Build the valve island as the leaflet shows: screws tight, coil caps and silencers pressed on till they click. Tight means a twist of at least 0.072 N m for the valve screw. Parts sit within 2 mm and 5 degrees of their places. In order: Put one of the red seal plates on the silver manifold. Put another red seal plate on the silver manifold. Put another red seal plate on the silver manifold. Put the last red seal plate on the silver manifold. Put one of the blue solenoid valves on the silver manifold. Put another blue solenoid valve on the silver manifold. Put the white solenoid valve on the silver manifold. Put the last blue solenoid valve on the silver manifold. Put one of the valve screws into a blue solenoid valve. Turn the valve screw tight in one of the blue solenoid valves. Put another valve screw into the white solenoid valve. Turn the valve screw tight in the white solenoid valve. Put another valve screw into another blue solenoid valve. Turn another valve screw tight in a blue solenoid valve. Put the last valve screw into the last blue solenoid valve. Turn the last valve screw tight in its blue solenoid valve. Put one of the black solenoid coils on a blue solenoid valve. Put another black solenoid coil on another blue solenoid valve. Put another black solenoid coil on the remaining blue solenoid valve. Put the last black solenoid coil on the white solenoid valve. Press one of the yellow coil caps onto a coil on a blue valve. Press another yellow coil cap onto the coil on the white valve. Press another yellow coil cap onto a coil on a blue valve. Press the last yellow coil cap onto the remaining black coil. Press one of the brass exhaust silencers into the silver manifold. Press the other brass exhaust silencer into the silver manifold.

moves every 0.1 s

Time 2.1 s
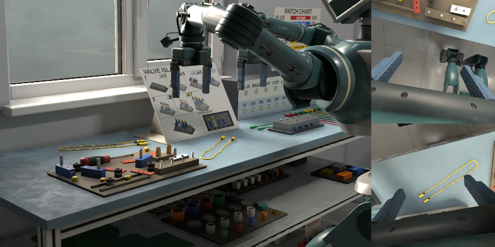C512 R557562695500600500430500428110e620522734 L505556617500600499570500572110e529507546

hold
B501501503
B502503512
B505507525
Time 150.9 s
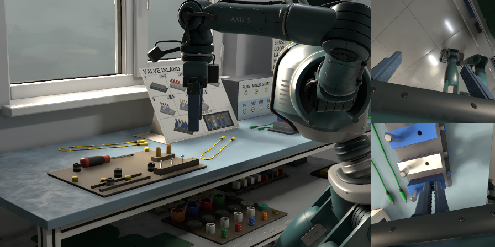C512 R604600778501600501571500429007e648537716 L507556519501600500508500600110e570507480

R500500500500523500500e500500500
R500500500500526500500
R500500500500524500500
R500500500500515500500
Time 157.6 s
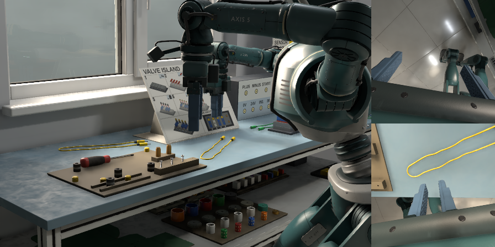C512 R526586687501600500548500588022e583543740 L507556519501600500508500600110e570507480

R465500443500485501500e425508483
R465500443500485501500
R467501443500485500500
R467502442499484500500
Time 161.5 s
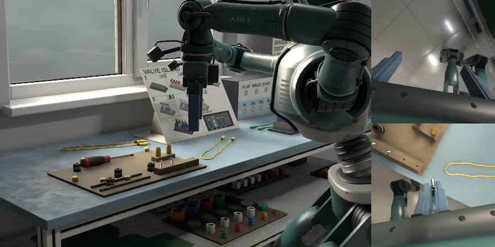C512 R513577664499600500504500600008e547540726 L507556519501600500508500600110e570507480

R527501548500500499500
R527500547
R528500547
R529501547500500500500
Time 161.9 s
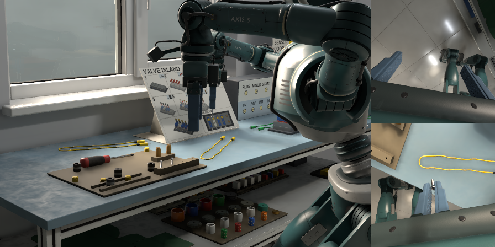C512 R525577686499600500504500600008e572541737 L506556519501600500508500600110e570507480

R529501547
R530500546
R531500545
R532500544
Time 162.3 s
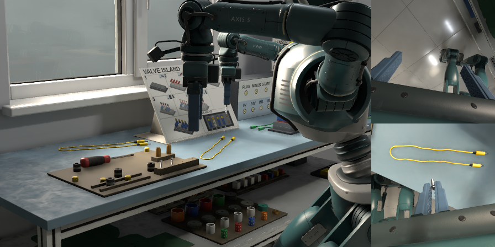C512 R539577706499600500504500600008e601539739 L507556519501600500508500600110e570507480

R533500543500500500500
R534500543e552500484
R535500542
R537501541
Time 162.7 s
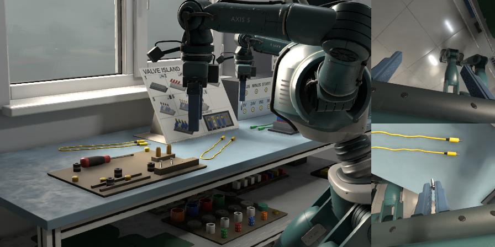C512 R552577723499600500504500600008e625539732 L507556519501600500508500600110e570507480

R538501539e538490477
R538500539e534484476
R539500540
R538500539
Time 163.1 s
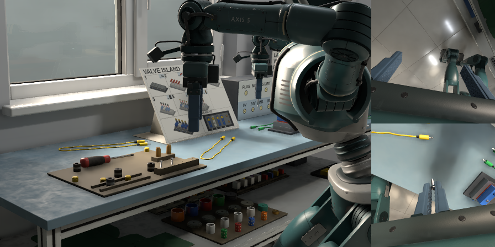C512 R568577741500600500504500600008e641534722 L507557519501600500508500600110e570507480

R539500539
R539501539e514501487
R539501539e509502491
R538501538e506502494
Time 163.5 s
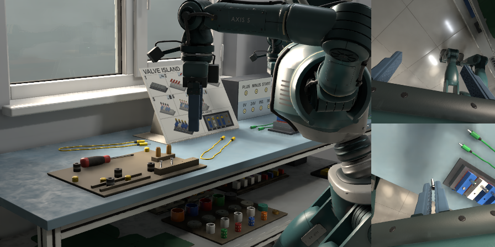C512 R588578761500600500504500600008e647534716 L507557519501600500508500600110e570507480

R538501538e503501497
R538502538
R538505538
R536509537
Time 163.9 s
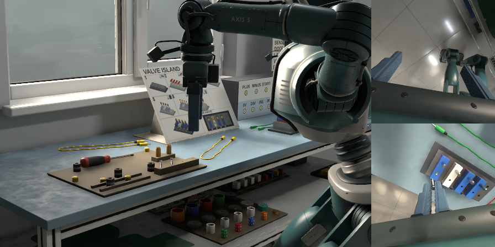C512 R605579778500600500504500600008e647534716 L507556519501600500508500600110e570507480

R528518529
R519525520e497512504
R509522510e499511502
R501515503
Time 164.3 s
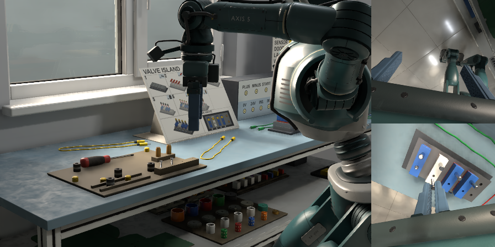C512 R612588785500600500504500600008e646538718 L507556519501600500508500600110e570506480

R499507500
hold
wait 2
R499501501
R500503502502501501500
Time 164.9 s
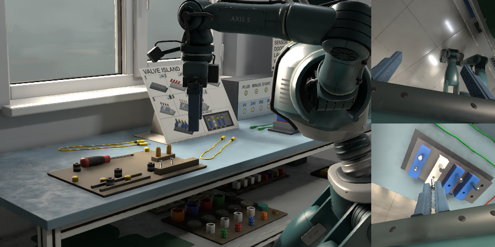C512 R612589785500600500504500600008e646538718 L507556519501600500508500600110e570506480

R500505502
R500505501502500501500
R500506500
R501506500
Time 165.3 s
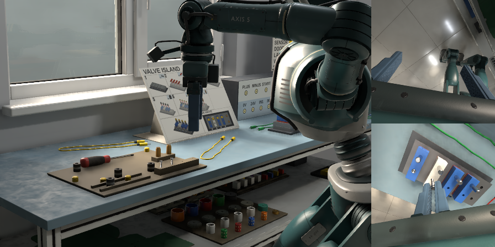C512 R612592786499600503504497600008e647539717 L506556519501600500508500600110e570506480

R501505500
R500505500
R500505500
R500505500
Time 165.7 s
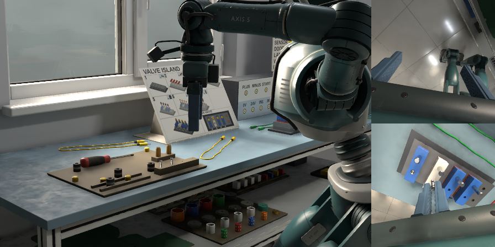C512 R612594786499600503504497600008e647540717 L507556519501600500508500600110e570506480

R500505500
R500506500
R500506500
R500505500
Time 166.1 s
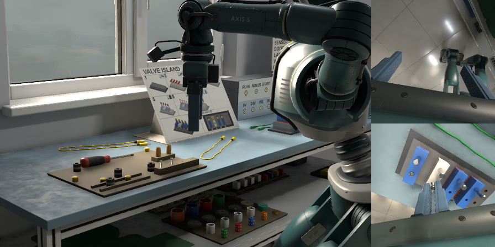C512 R612596786499600503504497600008e647541717 L507556519501600500508500600110e570506480

R500505500
R500505500
R500506500
R500506500
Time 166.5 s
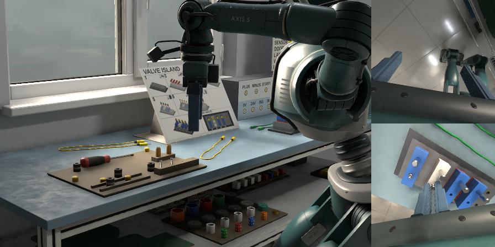C512 R612598786499600503504497600008e647541717 L507556519501600500508500600110e570506480

R500500500500500500500
R500498501501500500500
hold
hold
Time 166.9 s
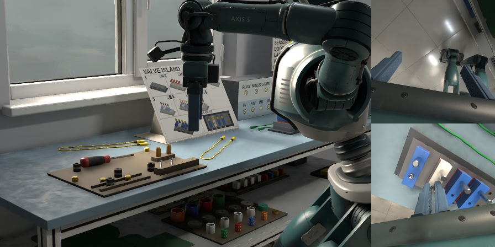C512 R612599786499600502504498600008e647541717 L507556519501600500508500600110e570506480

hold
hold
R500499501500522500500
R500500501500545500500e501499500
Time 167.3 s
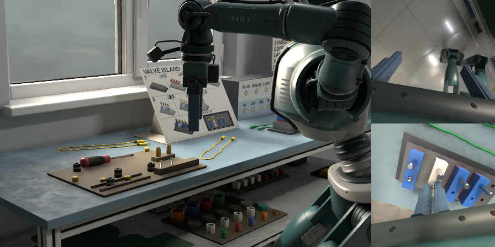C512 R612599786499600503528498596008e647541717 L507556519501600500508500600110e570506480

R500501500499551501500
R500501500499552502500e501501500
R500501500499552501500
R500501500499552501500e500500501
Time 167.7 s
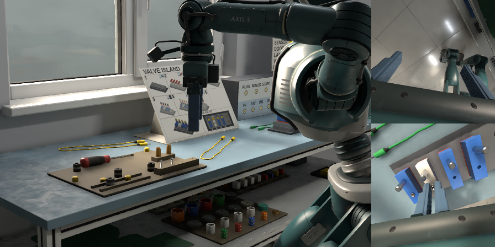C512 R612599786499600503588500548008e647540717 L507556519501600500508500600110e570507480

R500501500499552501500e500502500
R500500500500552501500
R500500501500552501500e501500500
R500501501499552501500
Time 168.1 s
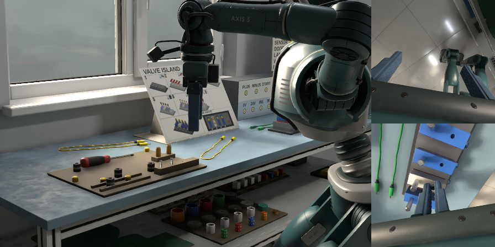C512 R612599786499600503595502470008e647541717 L507556519501600500508500600110e570506480

R500501500499552501500e500501501
R500500500499553501500
R500500501500553501500e500501501
R500501501500552501500
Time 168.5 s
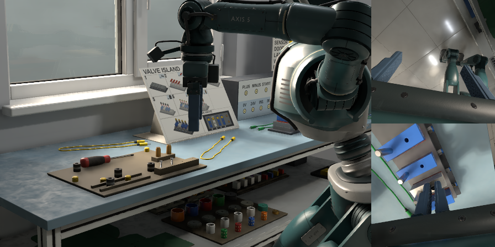C512 R612599786500600503553502415008e647541717 L507556519501600500508500600110e570506480

R499500500500552502500e501501500
R500500500499552502500
R500500501499551501500e499501502
R499500501500548501500
